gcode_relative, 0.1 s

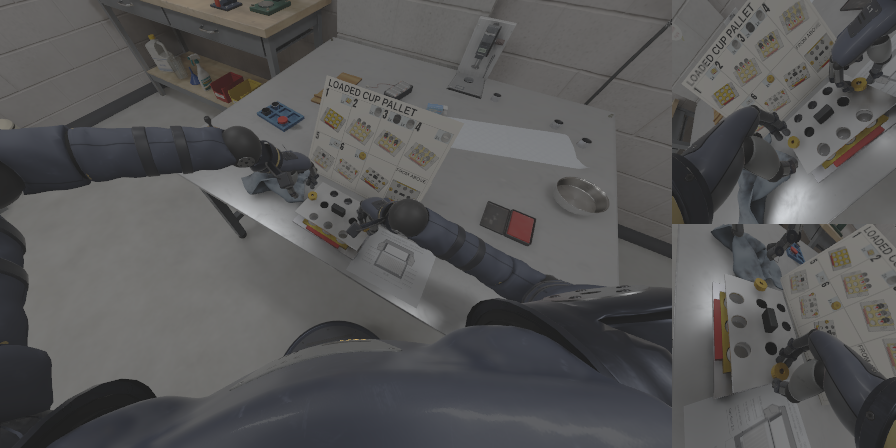R 420 -163 800, 0 1 -100, 99 11 1, 23, tips 14 28 124, 24 65 125, 7 66 125, -10 42 57, -22 41 52. L 525 0 879, 0 0 -100, -56 83 0, 37, tips 15 -21 124, 24 -73 126, 6 -73 125, -10 -40 66, -21 -39 60. Base. Camera 116 -13 1356, 51 -10 -86, -19 -98 0

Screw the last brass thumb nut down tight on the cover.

T1 G91 G1 X-0.7 Y0.2 Z0.1 A0.1 B-0.1 C-7.4 S8.3
T1 M100 (thumb) 1.1 -1.2 0.3
T1 M100 (middle) 0.0 1.0 0.6
T2 G91 G1 X0.0 Y0.0 Z0.0 A0.0 B0.0 C0.0 S36.8
